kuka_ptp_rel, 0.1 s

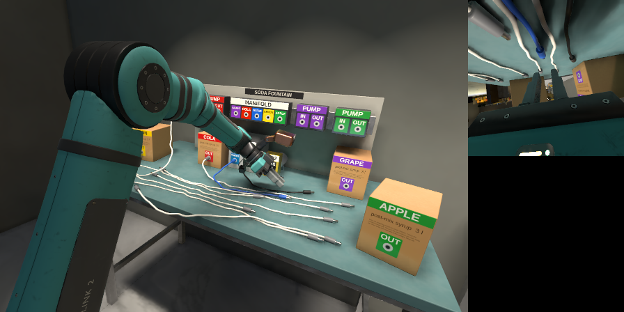R joints 5 20 95 -56 71 109, 825 -237 843, 0 -78 -63, 100 0 1, 20. Base. Camera 8 -290 1198, 91 27 -31, 30 -95 6

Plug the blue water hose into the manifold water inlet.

PTP_REL {A1 0.23, A2 0.50, A3 0.40, A4 -0.03, A5 -0.50, A6 0.63}
GRIP(18.1)
